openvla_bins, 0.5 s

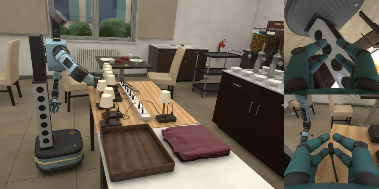R -475 -112 1898, -49 -2 87, 86 -12 49, 4, tips 18 -10 131, 19 10 131, -19 12 132, -19 -13 132. L -926 177 2142, 16 87 -47, 85 -36 -38, 17, tips 19 17 131, 19 -17 131, -19 -16 131, -19 17 131. Base. Camera 1465, 7 -93 -36

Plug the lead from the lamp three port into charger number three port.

132 91 108 82 140 106 9 128 128 128 128 128 128 128 127 128 128 130 127 128 128 128 128 128 128 40 128 128 128 128 128 128 128 128 128 128 128 128 128 128 128
